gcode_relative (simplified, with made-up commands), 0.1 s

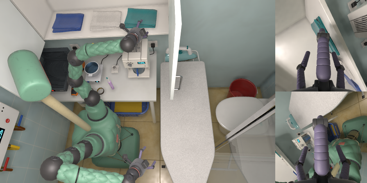R 443 -212 1127, 30 60 -74, 10 -79 -60, 102. L 412 511 1407, 21 87 -44, -10 -43 -90, 80. Camera 543 -349 2297, -13 43 -89, 99 5 -12

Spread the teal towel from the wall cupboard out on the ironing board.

T2 G91 G1 X-2.6 Y23.6 Z-0.8 A-0.4 B0.2 C2.3 S79.6
